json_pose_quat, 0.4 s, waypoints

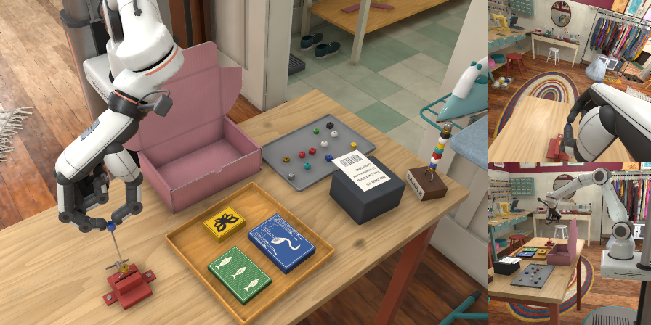R 659 -323 192, 36 -8 -93, -23 -97 0, 0, tips 25 49 155, 26 79 157, 9 63 93, -14 59 83, -31 58 75. Base. Camera 1176 -416 782, -59 42 -68, 58 81 0
{"arm": {"position": [0.659, -0.323, 0.192], "rotation": [0.021, 0.976, -0.112, 0.184], "gripper": 0.000, "thumb": [0.025, 0.049, 0.155], "index": [0.026, 0.079, 0.157], "middle": [0.009, 0.063, 0.093], "ring": [-0.014, 0.059, 0.083], "little": [-0.031, 0.058, 0.075]}, "base": [0.000, 0.000, 0.000]}

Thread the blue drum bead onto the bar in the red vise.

{"arm": {"position": [0.658, -0.323, 0.165], "thumb": [0.025, 0.053, 0.153], "index": [0.027, 0.075, 0.155], "middle": [0.009, 0.062, 0.094], "little": [-0.030, 0.058, 0.075]}}
